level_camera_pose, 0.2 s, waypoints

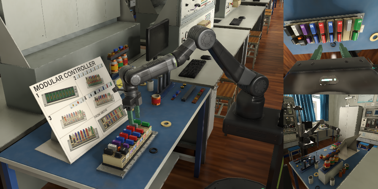R -41 718 1314, 10 99 -5, 42 0 91, 57. Base. Camera 886, 0 41 91, 100 1 0
R490680579510599495542500591057 B500500500

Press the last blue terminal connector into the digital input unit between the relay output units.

R489669577492600504542500591088
